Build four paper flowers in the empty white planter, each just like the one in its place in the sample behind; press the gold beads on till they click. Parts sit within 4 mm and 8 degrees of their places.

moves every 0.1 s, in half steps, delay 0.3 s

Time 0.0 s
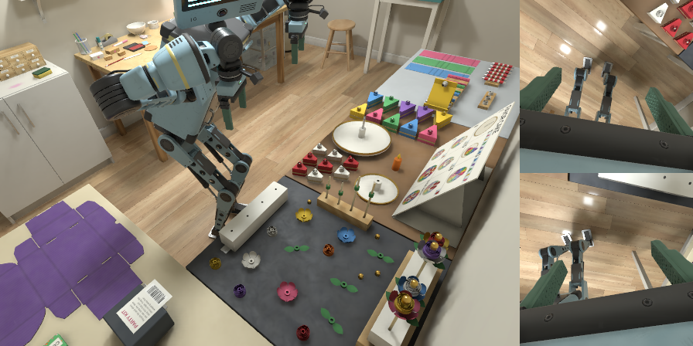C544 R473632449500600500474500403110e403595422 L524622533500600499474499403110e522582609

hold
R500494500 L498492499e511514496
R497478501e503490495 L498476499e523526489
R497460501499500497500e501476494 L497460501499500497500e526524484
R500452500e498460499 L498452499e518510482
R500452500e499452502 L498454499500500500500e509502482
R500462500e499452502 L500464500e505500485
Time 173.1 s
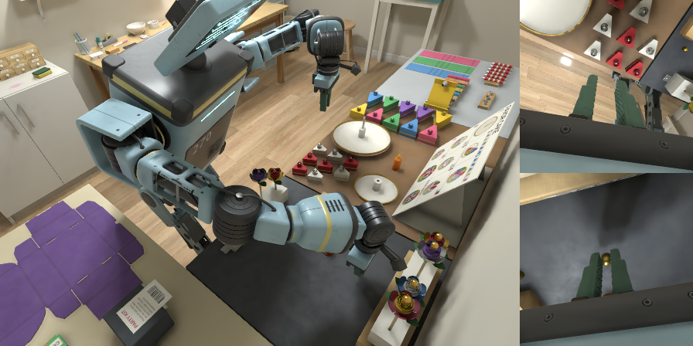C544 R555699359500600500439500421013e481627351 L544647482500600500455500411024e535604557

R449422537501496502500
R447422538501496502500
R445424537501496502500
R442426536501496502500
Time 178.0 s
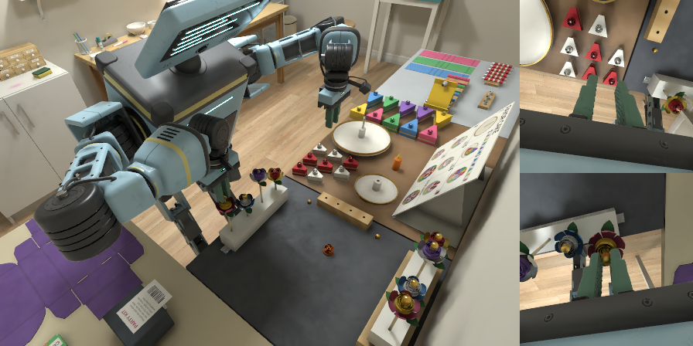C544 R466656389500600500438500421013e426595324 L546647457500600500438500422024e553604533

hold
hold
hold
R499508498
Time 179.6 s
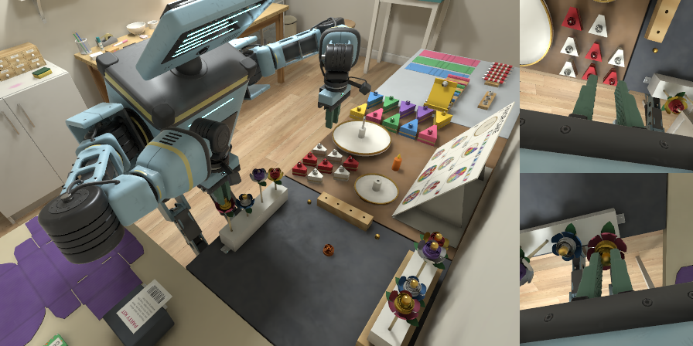C544 R466659389500600500438500422013e426596323 L547647457500600500438500422024e554605532

hold
hold
hold
hold
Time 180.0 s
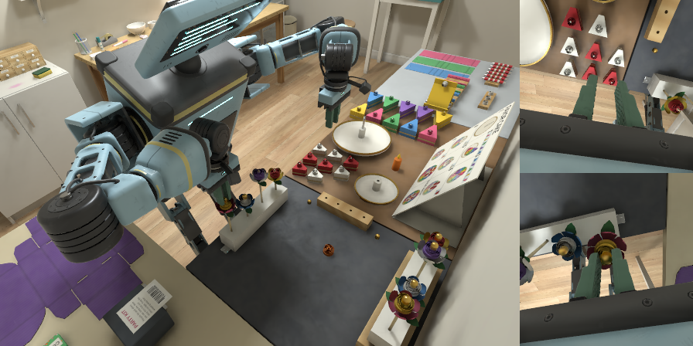C544 R466659389500600500438500421016e426596324 L547647457500600500438500422024e553604533

hold
hold
R500486500500500500508 L506510488500500500504
R497470497 L513522472
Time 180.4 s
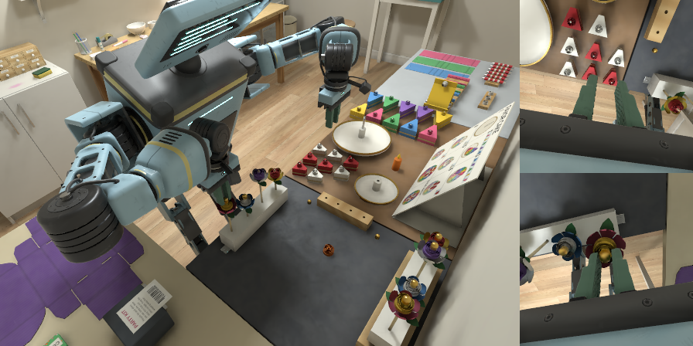C544 R466659389500600500438500421016e426596324 L547647457500600500438500422024e553604533

R494462479 L523540448
R489460455 L531554429
R482470427 L535560418
R476480406e397516480 L536562417
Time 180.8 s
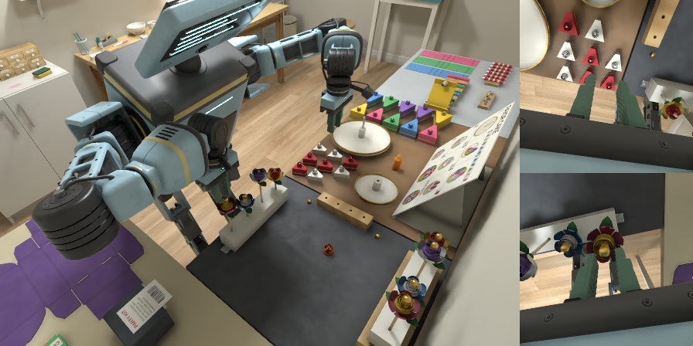C544 R465655389500600500438500421024e425594324 L549650453500600500438500422028e555605530

R473488396e393522485 L536564414e516520421
R473492396e401528492 L538564416e511516417
R475494395e410524500 L539562415
R475498399 L538566416
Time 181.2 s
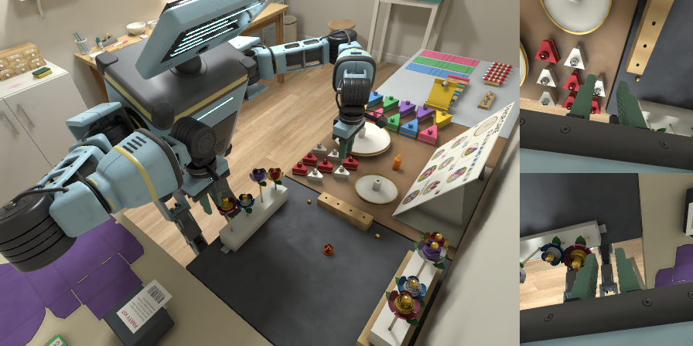C544 R461649371500600500438500422024e407595320 L557663436500600501438500422028e560609514

R476496409 L538564413
R481496425 L538564416
R489496448 L538562416
R492498468 L539562417
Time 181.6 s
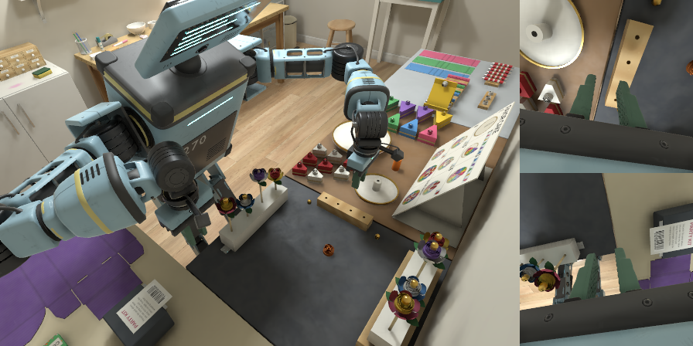C544 R456647349500600500438500422024e387601319 L565677417500600501438500422028e561614495

R496500485 L534556424
L528548436
L522534454
L514520473
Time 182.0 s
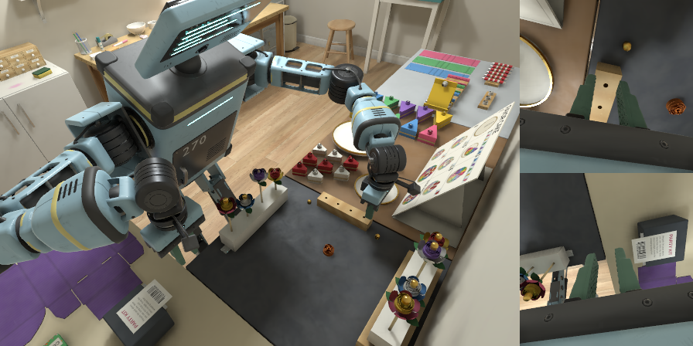C544 R453647338500600500438500422024e379604320 L574691399499600501438500422028e557622474

L506508488
hold
hold
L502516499500500500495
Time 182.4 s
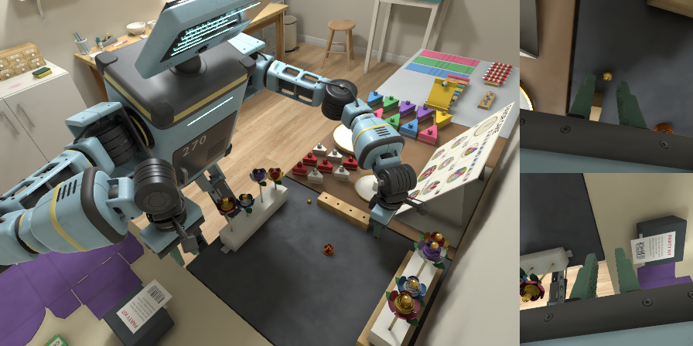C544 R453647338500600500438500422024e379604320 L577698390500600500438500422028e551627460

L500532497
L499536498
L500528500
L500516500
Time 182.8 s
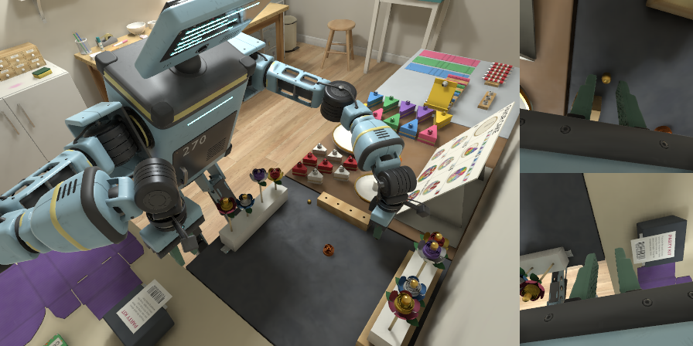C544 R453647338500600500438500422024e379604320 L578700390500600500438500422023e550628459

hold
hold
L498500501500502500477
hold
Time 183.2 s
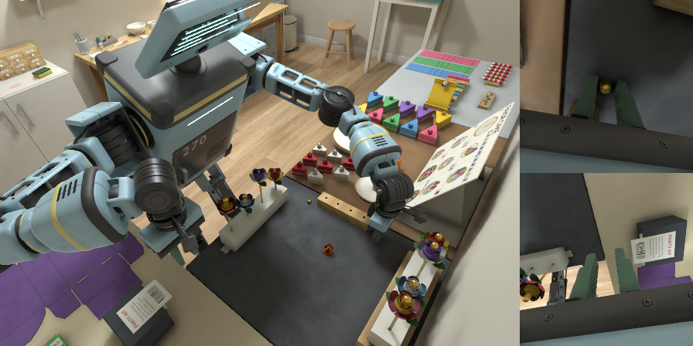C544 R453647338500600500438500422024e379604320 L578705389500600500438500421023e548632458

hold
hold
hold
hold
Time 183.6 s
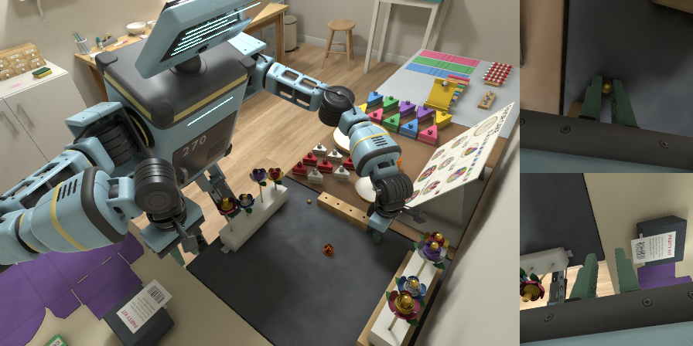C544 R453647338500600500438500422024e379604320 L577705390500600500437500422013e549632458

L500484500
L497466500
L483442504
L463426512
L441428519
L420440525
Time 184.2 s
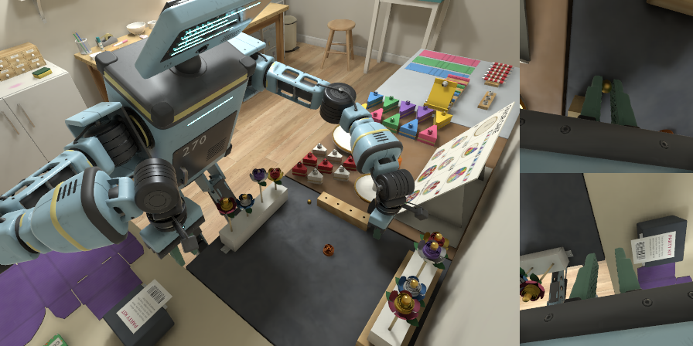C544 R453647338500600500438500422024e379604320 L577700390500600500437500422013e550630459

L410448529
L407454528e513466533
L407458528
L407460528501498502500
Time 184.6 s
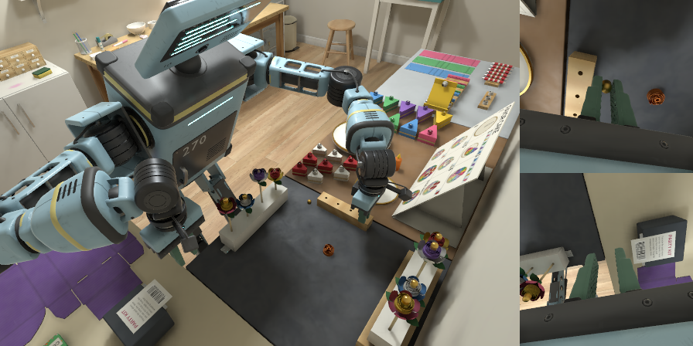C544 R453647338500600500438500422024e379604320 L562685394501600500437500422013e555621469

L404460528
L406458529
L406458529
L406458527
